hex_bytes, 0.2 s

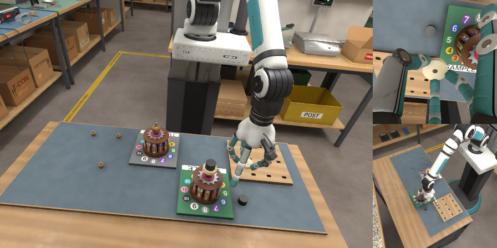R 218 479 471, 1 100 -1, -65 1 76, 34, tips 0 -24 146, 96 -31 142, 15 21 146, -15 21 146, -89 -29 145. Base. Camera 639, 5 60 80, 100 -8 0

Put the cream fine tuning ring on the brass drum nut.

8C5A5E709800800800DFE800800800800800800800800800800800800800800800800800800
